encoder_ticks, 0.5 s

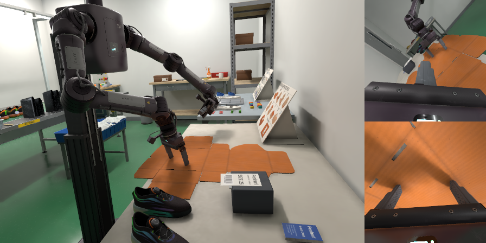R joints 22 34 -58 90 -48 -43 53, 406 -86 817, 17 21 -96, -78 62 0, 104. L joints 56 33 -113 28 -40 104 131, 465 239 954, -18 -98 -6, -59 16 -79, 0. Torso joints 884. Base. Camera 675 -1042 1224, -24 94 -23, 97 23 -7
2294,2435,1392,3074,1504,1561,2650,104,2690,2420,766,2370,1597,3232,3534,0,884,0,0,2048

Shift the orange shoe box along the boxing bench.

2256,2427,1356,3120,1547,1507,2656,104,2690,2419,766,2370,1597,3232,3535,0,883,0,0,2048
